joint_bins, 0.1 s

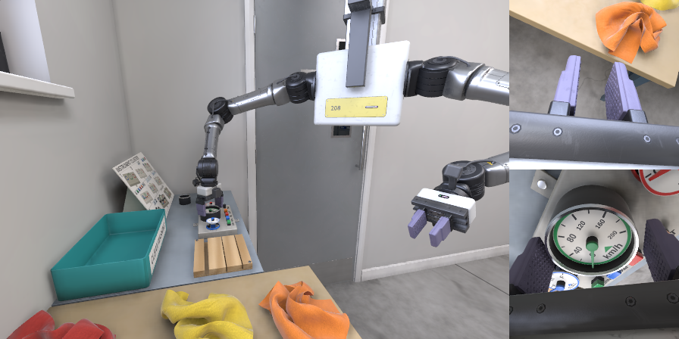R joints 45 75 -92 97 69 -47 -57, 341 -497 920, 0 0 -100, -100 4 0, 94. L joints 58 59 -101 118 -16 -35 89, 481 205 1054, 75 -43 -50, -50 -87 0, 29. Torso joints 554. Base. Camera 1034 122 1292, -84 -49 -22, -50 87 -1

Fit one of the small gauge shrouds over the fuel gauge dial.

129 130 129 130 129 127 127 255 128 128 128 128 128 128 128 78 128 128 128 128
